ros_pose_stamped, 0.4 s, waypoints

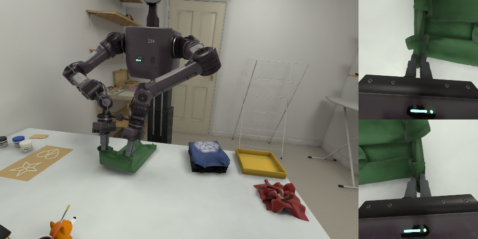R 459 -41 111, 26 12 -96, 96 1 27, 6. L 458 86 111, 27 -12 -96, -96 -2 -27, 7. Base. Camera 1086 488 548, -90 -26 -34, -30 95 7
right_pose: {position: {x: 0.4593, y: -0.0407, z: 0.1112}, orientation: {x: 0.689, y: 0.709, z: 0.138, w: 0.052}}
right_gripper: {position: 0.0065}
left_pose: {position: {x: 0.4575, y: 0.0864, z: 0.1112}, orientation: {x: -0.700, y: 0.699, z: -0.139, w: 0.054}}
left_gripper: {position: 0.0071}
base: {forward: 0.0000, left: 0.0000, turn_left: 0.000}

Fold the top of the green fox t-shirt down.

right_pose: {position: {x: 0.4216, y: -0.0406, z: 0.1481}, orientation: {x: 0.687, y: 0.709, z: 0.144, w: 0.061}}
right_gripper: {position: 0.0072}
left_pose: {position: {x: 0.4204, y: 0.0856, z: 0.1480}, orientation: {x: -0.698, y: 0.698, z: -0.147, w: 0.062}}
left_gripper: {position: 0.0072}
base: {forward: -0.0001, left: 0.0000, turn_left: 0.000}
